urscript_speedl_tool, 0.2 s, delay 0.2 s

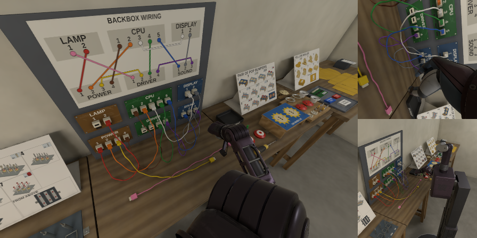R 179 541 460, 32 87 39, -73 -4 68, 17, tips 13 19 104, 13 60 105, 5 37 62, -8 34 55, -18 33 50. Base. Head -47 43. Camera 1577, 0 68 73, 100 0 0

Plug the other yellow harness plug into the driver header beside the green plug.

speedl(in_tool([0.100, -0.037, 0.157, 0.18, 0.04, 0.27]), a=5)
rq_move(202)
set_thumb([0.000, 0.000, 0.000])
set_index([0.000, 0.000, 0.000])
set_middle([0.000, 0.000, 0.000])
set_ring([0.000, 0.000, 0.000])
set_little([0.000, 0.000, 0.000])
set_base([0.000, 0.000, 0.00])
set_head([0.00, 0.00])
